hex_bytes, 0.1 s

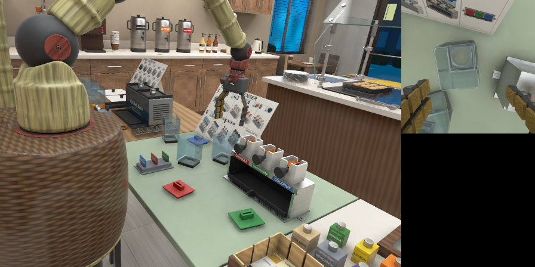R 152 373 1153, -4 100 -4, 77 1 -64, 102. Base. Camera 1337, 3 36 93, 100 -8 0

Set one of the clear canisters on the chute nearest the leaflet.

8307E58967E381A7DF394800800800
